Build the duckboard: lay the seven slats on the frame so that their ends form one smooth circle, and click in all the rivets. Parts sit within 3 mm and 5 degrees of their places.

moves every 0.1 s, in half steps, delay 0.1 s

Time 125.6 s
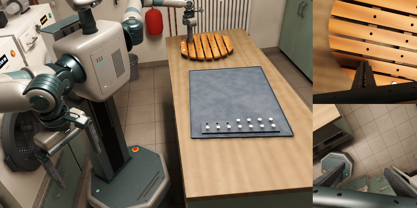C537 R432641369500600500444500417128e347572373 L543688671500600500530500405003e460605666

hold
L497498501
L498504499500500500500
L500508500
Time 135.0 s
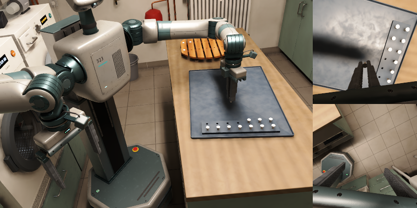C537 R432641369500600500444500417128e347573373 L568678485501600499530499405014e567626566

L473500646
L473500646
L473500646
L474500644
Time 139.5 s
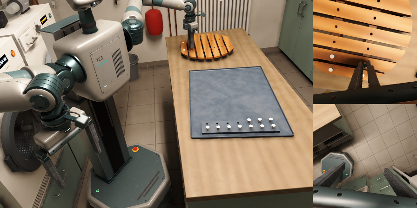C537 R432641370500600500444500417128e347572373 L542686643500600499530499405014e462602665

L500514500
hold
hold
hold
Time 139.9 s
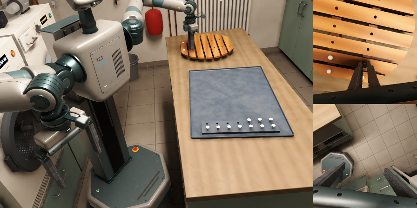C537 R432641370500600500444500417128e347572373 L542688643500600499530499405014e462602666

hold
L497498501500500500510
L497498501500500500508
L498484499
L498472499
L498470499
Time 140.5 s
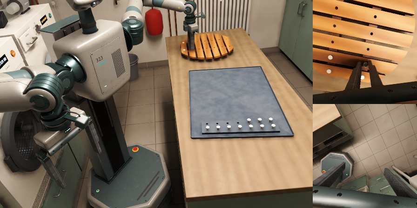C537 R432641370500600500444500417128e347572373 L542688643500600499530499405022e462602666

L498480499500500500485
hold
L500500500
L499512502
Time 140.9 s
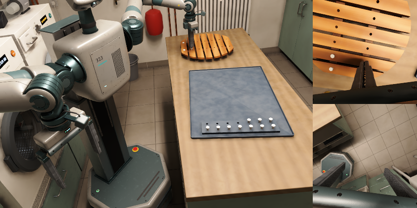C537 R432641369500600500444500417128e347572373 L542684642500600500530500405003e462601665

L499522502
L497532501e503514502
L498536499
L498530499
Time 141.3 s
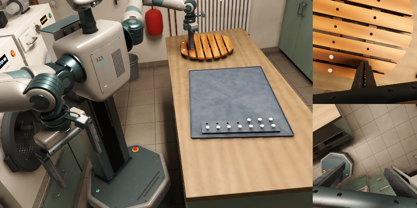C537 R432641370500600500444500417128e347572373 L542686642500600500530500405003e462601665

hold
hold
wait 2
L498508499
L498498499
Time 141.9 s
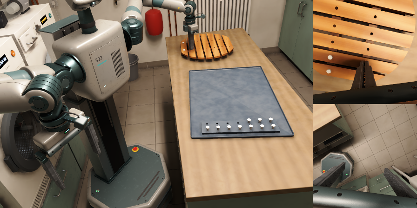C537 R432641369500600500444500417128e347572373 L542688642501600500530500405003e463603666

L498496499
L498494499499500502519
hold
L498498499
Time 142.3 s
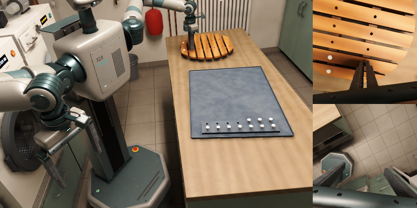C537 R432641370500600500444500417128e347572373 L542688642500600500530500405021e463602666

L497504501
L499510502
L499510502
L500504500501500498478
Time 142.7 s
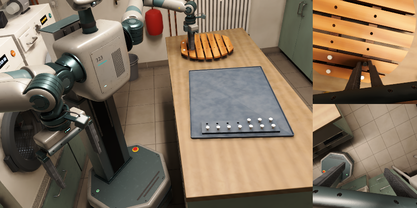C537 R432641369500600500444500417128e347572373 L542689642500600500530500405022e463602666

hold
L498496499
L498494499
hold
L498492499
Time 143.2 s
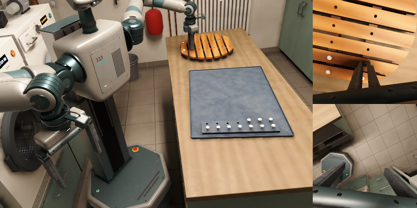C537 R432641370500600500444500417128e347572373 L542689642500600500531500405014e463602666

hold
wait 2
L498494499498500499515
hold
L497496501
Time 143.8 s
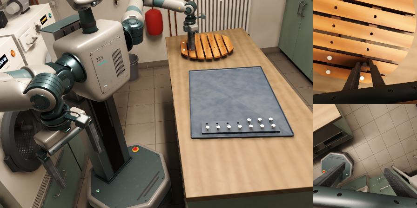C537 R432640370500600500444500417128e347572373 L542688642500600500531500405029e463602666

hold
L497496501
L499476497
L500456488e498496499
L508444456
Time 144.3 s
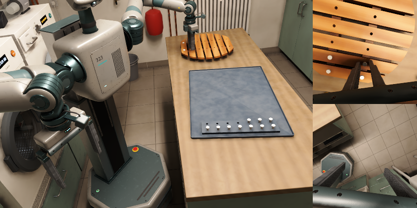C537 R432641370500600500444500417128e347572373 L542688642500600499531499405029e462602666

L516448418
L525464384
L530480368e589506494
L530492364e603512489
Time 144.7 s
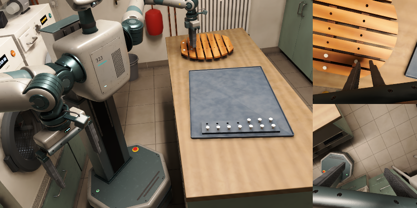C537 R432641370500600500444500417128e347572373 L544680634501600499531499405029e467600665

L531496362e610520486
L530498364e620524478
L529498362
L530498361
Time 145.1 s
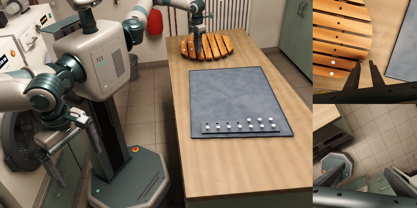C537 R432641369500600500444500417128e347572373 L550678609500600500531500405029e485603663

L530498361
L530498361
L530498361
L530498361
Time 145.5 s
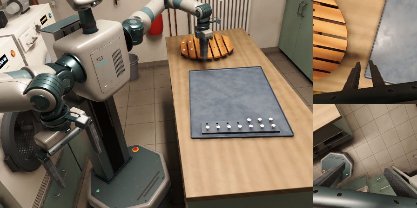C537 R432641369500600500444500417128e347572373 L555678586500600500531500405029e507608656

L530498361500500500500
L530498364
L529498362
L531498362
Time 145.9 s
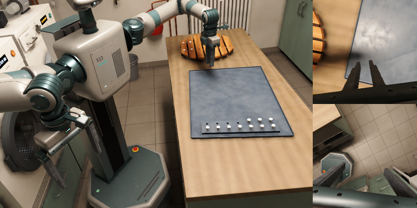C537 R432641369500600500444500417128e347572373 L560678563500600500531500405029e529615641

L530498361e607532380
L531496362
L530496364
L529496362
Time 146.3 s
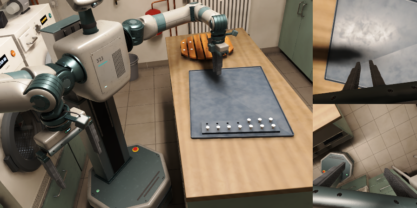C537 R432641369500600500444500417128e347573373 L565678540500600500531500405029e548621622

L529498362
L529498362
L531498362
L531498362
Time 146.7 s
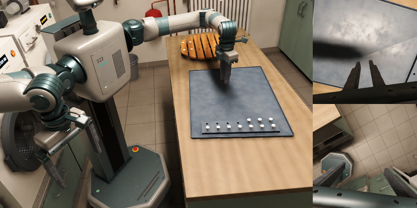C537 R432641369500600500444500417128e347573373 L570678517500600500531500405029e560625599

L530498364
L530498364
L530500364498500499500
L530504364
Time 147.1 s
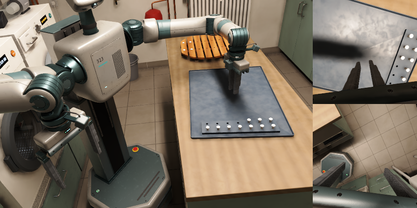C537 R432641369500600500444500417128e347573373 L576678493499600501531501405029e566626576

L530510364
L531522371
L528534383
L519542416
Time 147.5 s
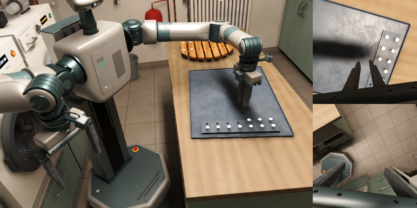C537 R432641369500600500444500417128e347573373 L580679471499600501531501405029e567626553

L513544449
L506532478
hold
hold
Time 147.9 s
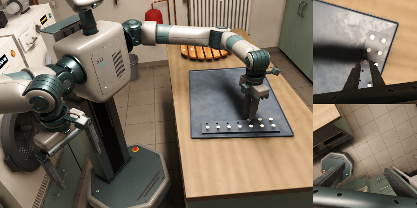C537 R432641369500600500444500417128e347573373 L583686459499600501531501405029e566629541

hold
hold
hold
hold
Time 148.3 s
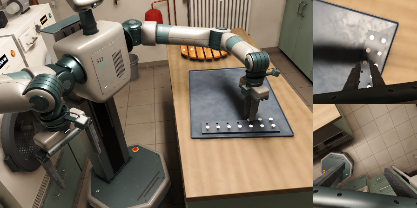C537 R432641369500600500444500417128e347573373 L583687459500600500531500405029e566630541

L501498506
hold
hold
hold
L499520502
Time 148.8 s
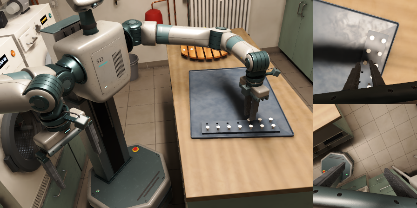C537 R432641369500600500444500417128e347573373 L583687459500600500531500405029e566630542

L499538502
L499542502
L499528502
hold
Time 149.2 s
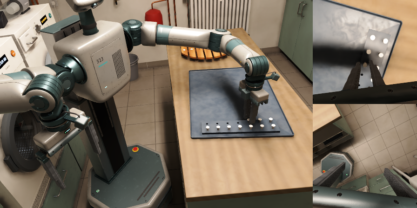C537 R432641369500600500444500417128e347573373 L583692459500600500531500405029e566632542

L498504503
hold
L498498503500500500472
L499498502
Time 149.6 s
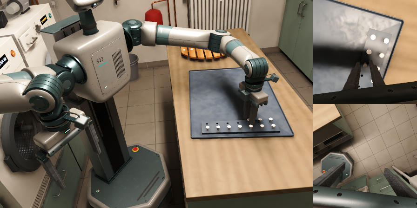C537 R432641369500600500444500417128e347573373 L583694459500600500531500405028e565633542

hold
hold
L499494502
L500480504
L499458506
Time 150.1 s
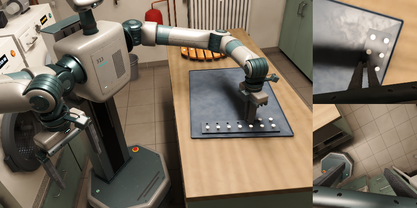C537 R432641369500600500444500417128e347573373 L583694459500600500531500405014e565633542

L496434526
L491420553
L488428591
L485446620e508474613
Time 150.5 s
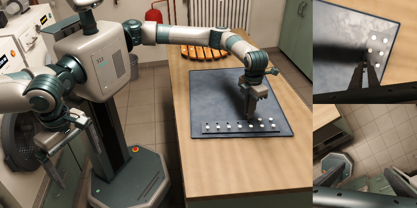C537 R432641369500600500444500417128e347573373 L583685461500600500531500405014e566629545

L482470639
L481486646
L478498649
L478500649
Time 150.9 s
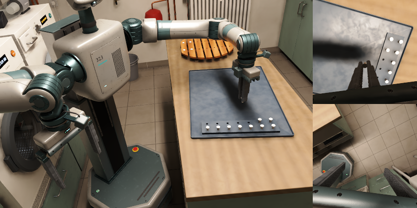C537 R432641369500600500444500417128e347572373 L580678482501600499531499405014e567625565

L478498649
L478500649
L478502649
L478500649
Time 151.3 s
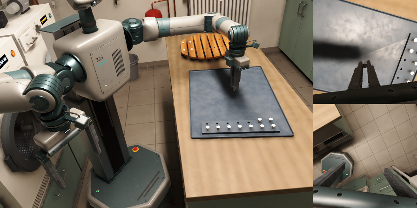C537 R432641369500600500444500417128e347572373 L577678506501600499531499405014e563625589

L478500649
L478500646
L478500646
L478500646
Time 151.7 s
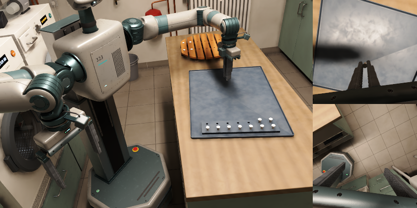C537 R432641369500600500444500417128e347572373 L574678530500600500531500405014e554623612

L478498646
L478498646
L479498644
L479498644
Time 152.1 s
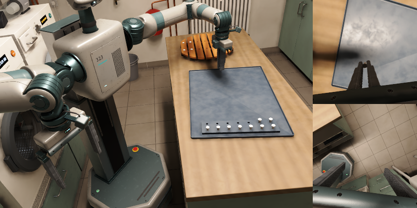C537 R432641369500600500444500417128e347572373 L572678551500600500531500405014e539618633

L481500646
L479500647500500500500
L478500646e383460571
L478498646e384464562
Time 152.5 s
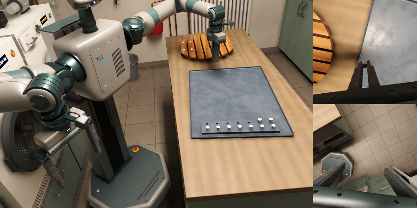C537 R432641370500600500444500417128e347572373 L568679578500600500530500405014e520611648

L479498644e391470550
L479498644e393470544
L478500646
L479498644
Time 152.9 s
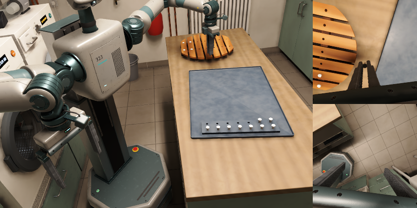C537 R432641370500600500444500417128e347572373 L566678599500600499530499405014e501605658

L478498646
L478498646
L478498646e425486515
L479500644e436496512
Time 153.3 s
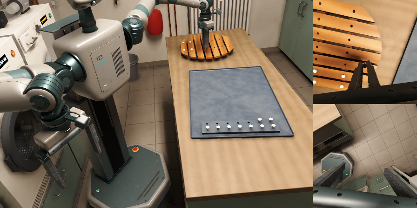C537 R432641370500600500444500417128e347572373 L562679626499600499530499405014e486600662

L479500644e443498509
L479502644e451500507
L478506642
L480512631
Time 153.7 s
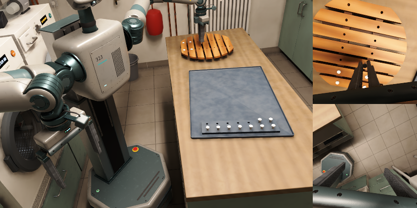C537 R432641370500600500444500417128e347572373 L559679650500600499530499405014e476600664

L482518604
L487522574
L493516542
hold
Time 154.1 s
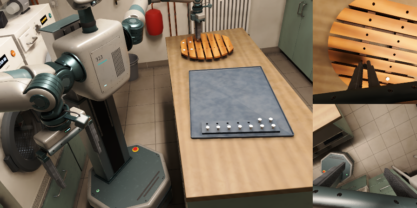C537 R432641370500600500444500417128e347572373 L557681668500600499530499405014e473600665

hold
hold
hold
hold
hold
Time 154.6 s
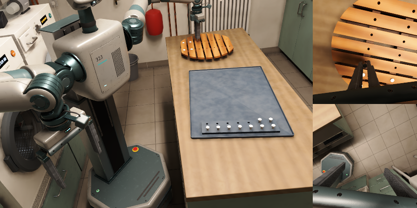C537 R432641370500600500444500417128e347572373 L556683672500600500530500405014e473600665

L498498496
hold
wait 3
L497504501
L497510501503500499500
